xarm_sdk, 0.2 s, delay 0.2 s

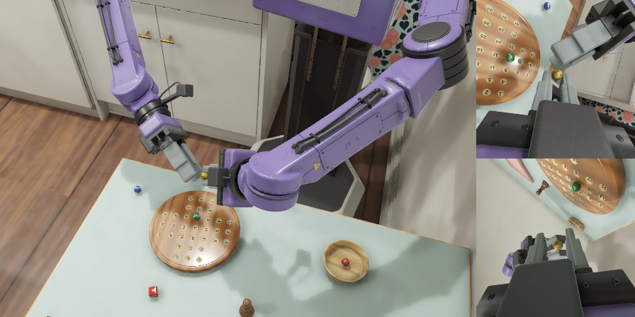R 615 -39 108, 38 85 -36, -63 -4 -77, 30. L 605 0 112, -24 -68 -69, -73 -34 59, 15. Camera 1007 275 778, -55 -30 -78, -48 88 0
right.set_servo_cartesian([614.9, -38.9, 107.9, -114.8, 31.4, -37.7])
right.set_gripper_position(269)
left.set_servo_cartesian([604.7, -0.1, 111.7, 139.2, -24.5, -45.3])
left.set_gripper_position(134)

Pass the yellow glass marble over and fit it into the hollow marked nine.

right.set_servo_cartesian([613.1, -94.2, 121.4, -114.7, 31.5, -37.6])
left.set_servo_cartesian([618.4, 8.2, 91.3, 157.3, -13.0, -44.7])
left.set_gripper_position(106)
